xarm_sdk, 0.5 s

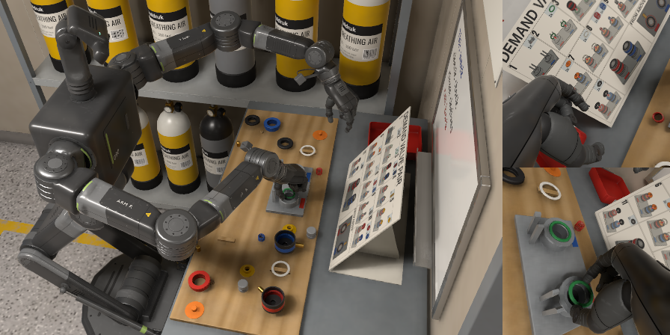R 547 69 885, 0 0 -100, 67 74 -1, 20, tips 15 21 124, 15 69 125, 6 44 72, -10 40 64, -22 39 58. L 662 281 985, 0 0 -100, -82 57 0, 32, tips 15 -14 124, 15 -79 125, 6 -43 74, -9 -40 66, -21 -39 60. Base. Camera 735 -979 2049, -19 68 -70, 97 23 -5
right.set_servo_cartesian([546.9, 68.9, 885.0, -179.6, 0.0, 138.0])
right.set_gripper_position(180)
right.move_thumb(14.9, 20.9, 123.9)
right.move_index(15.1, 68.8, 125.0)
right.move_middle(6.3, 43.6, 72.1)
right.move_ring(-9.6, 40.3, 63.9)
right.move_little(-21.7, 39.2, 57.8)
left.set_servo_cartesian([662.2, 280.9, 985.2, 179.8, 0.2, -124.7])
left.set_gripper_position(283)
left.move_thumb(15.0, -14.1, 124.0)
left.move_index(15.0, -78.7, 125.0)
left.move_middle(6.3, -43.4, 74.0)
left.move_ring(-9.5, -40.0, 66.2)
left.move_little(-21.3, -38.9, 59.5)
base.move(0.0, 0.0, 0.0)

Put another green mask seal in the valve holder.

right.set_servo_cartesian([546.9, 69.0, 884.8, -179.7, 0.0, 138.0])
right.set_gripper_position(189)
right.move_thumb(14.9, 19.9, 123.9)
right.move_index(15.1, 69.8, 124.9)
right.move_middle(6.2, 43.7, 72.0)
right.move_ring(-9.7, 40.4, 63.8)
right.move_little(-21.5, 39.2, 57.6)
left.set_gripper_position(441)
left.move_thumb(15.0, -2.0, 124.0)
left.move_index(15.0, -90.7, 125.0)
left.move_middle(6.3, -43.4, 74.2)
left.move_ring(-9.5, -40.1, 66.3)
left.move_little(-21.0, -38.9, 58.8)
base.move(-0.1, 0.0, 0.0)
